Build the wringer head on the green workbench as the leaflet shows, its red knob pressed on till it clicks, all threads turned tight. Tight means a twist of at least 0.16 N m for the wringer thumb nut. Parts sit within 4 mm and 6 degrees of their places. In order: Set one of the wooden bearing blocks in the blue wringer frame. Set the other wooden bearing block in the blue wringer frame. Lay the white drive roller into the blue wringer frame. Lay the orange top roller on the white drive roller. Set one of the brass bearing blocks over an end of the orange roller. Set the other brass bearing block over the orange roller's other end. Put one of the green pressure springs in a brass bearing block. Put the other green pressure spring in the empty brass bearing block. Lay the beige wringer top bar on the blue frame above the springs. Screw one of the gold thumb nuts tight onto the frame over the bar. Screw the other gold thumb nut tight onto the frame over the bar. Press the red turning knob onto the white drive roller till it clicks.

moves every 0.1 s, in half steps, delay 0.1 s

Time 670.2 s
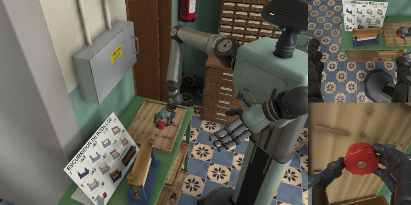C539 R502778529466594506406466494052t500468644i523529646m500538647r477528646e531650577 L550645392433567531543502590126t500576645i523426647m500426647r477426647e644627320

R469512426436488501500
R471508440432488503500
R473508451432488503500
R477508459430488505500
R481508464432488506500
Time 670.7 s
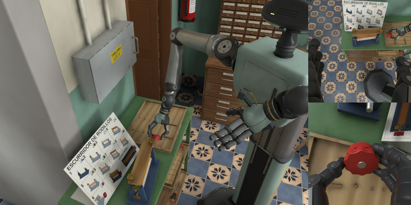C539 R493782509467581450406466506052t500468644i523529646m500538647r477528646e530653576 L551645392433567531543502590126t500576645i523426647m500426647r477426647e644627320

R483508468434488507500
R485506470437488506500e484616442
R491506474445490505500
R496504478454492506500
R497502480458494507500e556626452
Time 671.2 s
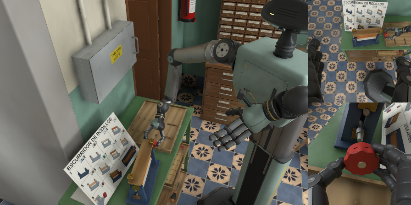C539 R489784499472540413407468516052t500468644i523529646m500538647r477528646e526678563 L550645392433567531543502590126t500576645i523426647m500426647r477426647e644627320

R497502480464496506500e574620452
R499502484474496506500e574608444
R502502494482500504500
hold
hold
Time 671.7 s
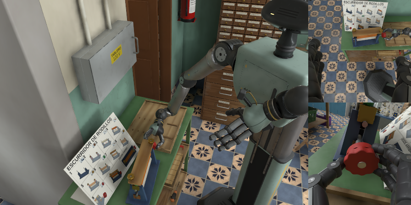C539 R488784496473515405407469521052t500468644i523529646m500538647r477528646e543707550 L551645392433567531543502590126t500576645i523426647m500426647r477426647e644627320

hold
hold
hold
hold
R500498500
hold
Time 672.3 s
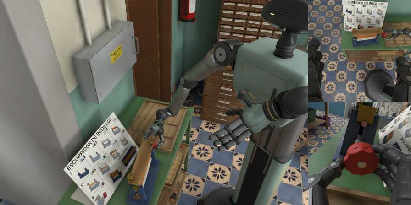C539 R488784496473514405407469522052t500468644i523529646m500538647r477528646e544708549 L550645392433567531543502590126t500576645i523426647m500426647r477426647e644627320

hold
hold
R502496497
R506494492503500500500
R506496492
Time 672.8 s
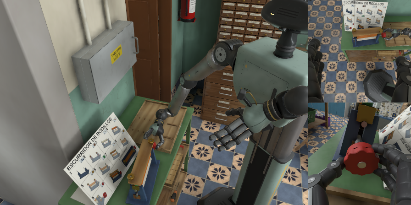C539 R488784495473515405407469522052t500468644i523529646m500538647r477528646e544708549 L551645392433567531543502590126t500576645i523426647m500426647r477426647e644627320

R505498493503500500500
R503498490e490486510
R500496490e493490507
R500498490e494496501
R500498490e494496501
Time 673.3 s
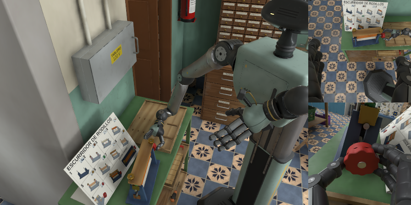C539 R488784492473516405407469521052t500468644i523529646m500538647r477528646e540703552 L551645392433567531543502590126t500576645i523426647m500426647r477426647e644627320

R498498489e494496501
R498498489
R501498488
R500498490
R500498490
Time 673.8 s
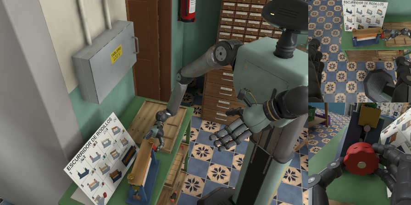C539 R487784489473516405407469521052t500468644i523529646m500538647r477528646e538702552 L551645392433567531543502590126t500576645i523426647m500426647r477426647e644627320

R501498488
R499498487
R500498490
R502498501
hold
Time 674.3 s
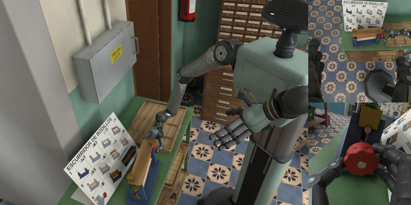C539 R487784488473516405407469521052t500468644i523529646m500538647r477528646e537702552 L551645392433567531543502590126t500576645i523426647m500426647r477426647e644627320

hold
hold
R503498500
hold
R501498498
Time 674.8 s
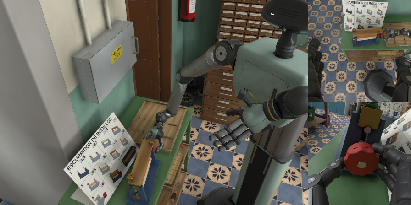C539 R487784488473516405407469521052t500468644i523529646m500538647r477528646e538702552 L551645392433567531543502590126t500576645i523426647m500426647r477426647e644627320

R500498493
R500498490
R499498484
R498498482
R498498479
R497498476
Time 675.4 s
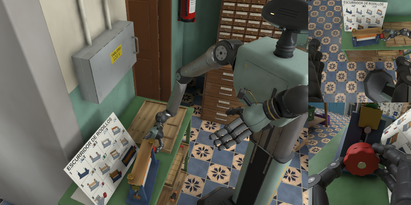C539 R487784487473517405407469521052t500468644i523529646m500538647r477528646e537701552 L551645392433567531543502590126t500576645i523426647m500426647r477426647e644627320

R497498473
R497498473e497498498
R498498472e497498498
R498496472t500528490i500488498m500481496
R497498466
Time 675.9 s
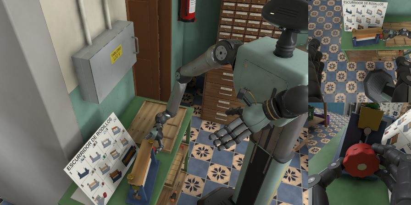C539 R486784485472517405408469522049t500469644i523528645m500536646r477527645e537701553 L550645392433567531543502590126t500576645i523426647m500426647r477426647e644627320

R502498497500500500500
R502498497500498500500
hold
hold
hold
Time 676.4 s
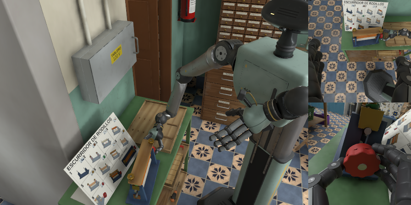C539 R486784485472517405408469522049t500470643i523529645m500536646r477527646e537701553 L550645391433567531543501590126t500576645i523426647m500426647r477426647e645628320

R500498493
hold
R502498497501498508500
R503498502504498518500
R504498508507498525500
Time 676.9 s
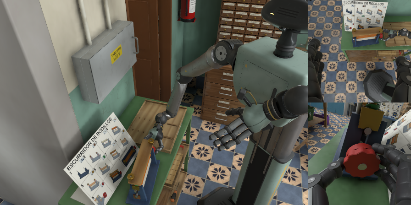C539 R486784485472516405408467522049t500470643i523529645m500536646r477527646e538702552 L550645392433567531543502590126t500576645i523426647m500426647r477426647e644627320

R504498512506498529500
R504498512506498529500
R505498511506498526500
R505498511506498519500
R503498510503500510500
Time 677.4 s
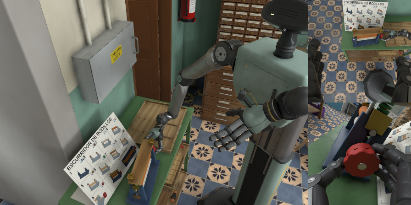C539 R486784486469513406419445519049t500470644i523529645m500536646r477527646e540704550 L551645391433567531543502590126t500576645i523426647m500426647r477426647e644627320

hold
hold
R505498511
R505498513
hold
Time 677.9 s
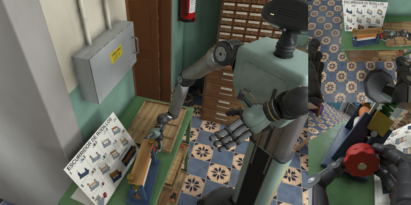C539 R486784486468513406421441519049t500469644i523529646m500537646r477527646e540705550 L550645391433567531543502590126t500576645i523426647m500426647r477426647e644627320

hold
hold
R502498501500500500500
hold
hold
hold
